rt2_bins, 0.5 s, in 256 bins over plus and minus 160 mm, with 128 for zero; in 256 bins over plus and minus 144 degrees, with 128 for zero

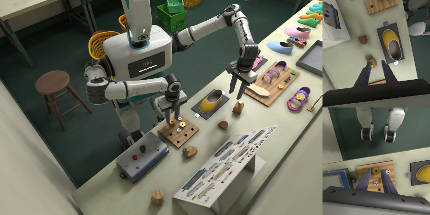R 386 5 51, 0 0 -100, 4 100 0, 37. L 460 330 133, 0 0 -100, -99 -10 0, 40. Base. Camera 954 -328 954, -57 28 -77, 48 88 -4

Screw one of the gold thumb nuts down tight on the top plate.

0 128 128 114 128 128 128 180 128 128 128 128 128 128 175 128 128 128
